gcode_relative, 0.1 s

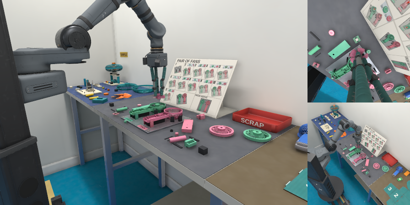R 517 -298 96, 0 0 -100, 92 -40 0, 21. Base. Camera -408 -688 319, 88 40 -26, 40 -91 -3

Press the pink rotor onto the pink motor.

G91 G1 X-16.5 Y-18.1 Z0.3 A0.1 B-0.1 C0.8 S9.4
